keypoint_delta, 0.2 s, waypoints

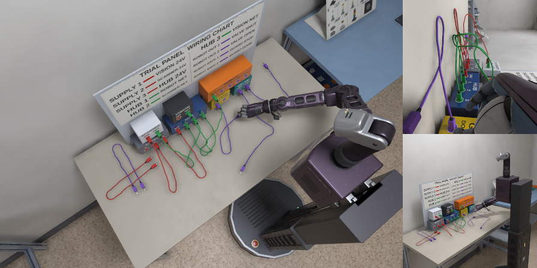R 190 1238 637, -61 63 48, -74 -24 -63, 17, tips 13 19 104, 13 60 105, 5 36 62, -8 33 55, -18 33 50. Base. Camera 1322, -1 92 38, 100 1 0

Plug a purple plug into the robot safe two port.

R502502506500500499500499499t500500500i500500500m500500500r500500500l500500499 B501499500
